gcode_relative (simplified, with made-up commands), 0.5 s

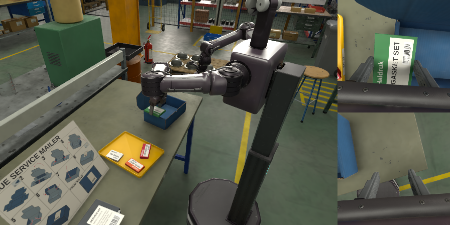R 460 -219 997, 22 1 -98, 5 -100 0, 56. L 504 168 985, 22 2 -97, 6 -100 0, 76. Base. Camera -204 1014 1742, 48 -66 -58, -80 -60 3

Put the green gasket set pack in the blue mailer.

T1 G91 G1 X0.0 Y-1.5 Z-0.3 A0.1 B0.0 C0.0 S55.8
T2 G91 G1 X8.0 Y-78.2 Z-12.7 A-0.3 B0.2 C0.0 S74.3
